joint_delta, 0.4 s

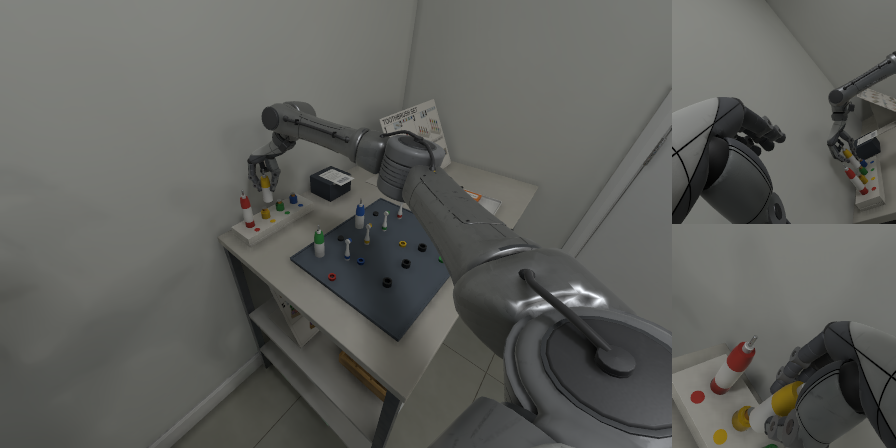R joints 78 45 -61 57 97 -60 -20, 849 -249 145, 0 2 -100, 72 69 1, 19, tips 16 33 134, 25 69 135, 6 68 135, -11 46 61. L joints 42 31 24 133 80 -93 4, 562 226 369, 42 -51 -75, -44 61 -66, 104, tips 9 10 133, 25 -112 135, 6 -113 135, -11 -113 131. Torso joints 677. Base. Head -32 37. Camera 131 -45 549, 67 -42 -61, -53 -85 0

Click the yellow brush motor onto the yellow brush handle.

R494475497486480518509485t500529489i499486495m500485494r500500500 L500500501500501500501500t500500500i500500500m500500500 T499 B500500500 E500500
